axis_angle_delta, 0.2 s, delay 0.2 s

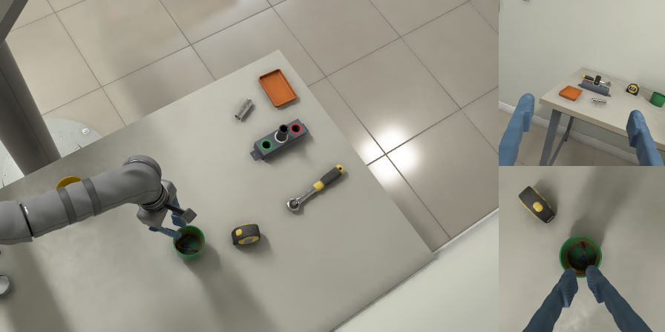R 647 -276 139, 31 -1 -95, -5 -100 0, 13. L 423 422 150, 88 -47 -7, -46 -88 11, 124. Camera 807 -657 1495, -3 40 -92, 95 30 10

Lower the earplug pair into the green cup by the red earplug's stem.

right position: -2.6 0.2 3.8; rotation: 0.02 1.00 -0.04 0.5
